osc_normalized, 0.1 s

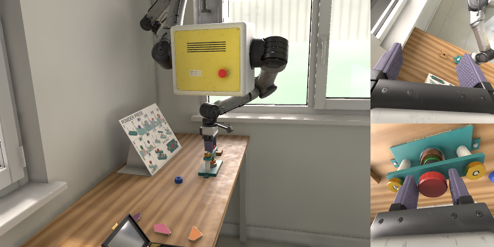R 117 64 115, 0 0 -100, -100 -7 0, 54. L 419 361 615, 33 -75 -57, -91 -40 0, 94. Base. Camera -1312 -434 620, 89 39 -25, 39 -92 -4

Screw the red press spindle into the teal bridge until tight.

[0.000, 0.000, 0.000, 0.000, 0.001, 0.151, -0.14, 0.000, 0.000, 0.000, 0.000, 0.000, 0.000, -1.00, 0.000, 0.000, 0.000]
